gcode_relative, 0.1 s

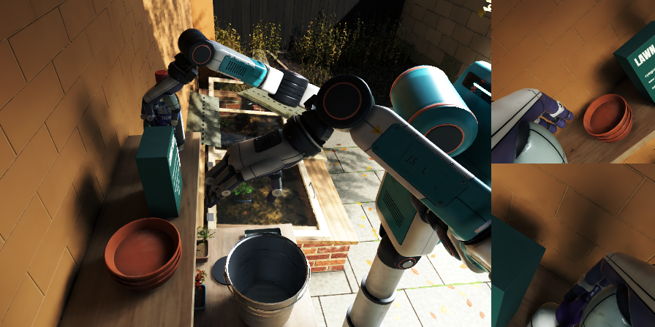R 690 -137 753, 0 18 -98, 100 0 0, 26, tips 15 25 122, 21 67 123, 4 66 122, -12 60 119, -28 63 108. L 507 212 828, 21 0 -98, -98 0 -21, 89, tips 15 5 122, 21 -99 120, 4 -100 123, -12 -100 120, -28 -99 100. Camera 532 610 1205, -6 -78 -62, -100 9 0

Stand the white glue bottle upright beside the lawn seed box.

T1 G91 G1 X-0.2 Y0.5 Z2.0 A0.0 B0.0 C0.0 S34.4
T1 M100 (thumb) 0.0 -3.3 0.0
T1 M100 (index) 0.0 5.4 0.0
T1 M100 (middle) 0.0 4.2 0.0
T1 M100 (ring) 0.0 4.4 0.0
T1 M100 (little) 0.0 4.4 0.0
T2 G91 G1 X0.0 Y0.0 Z0.0 A0.0 B0.0 C0.0 S89.6
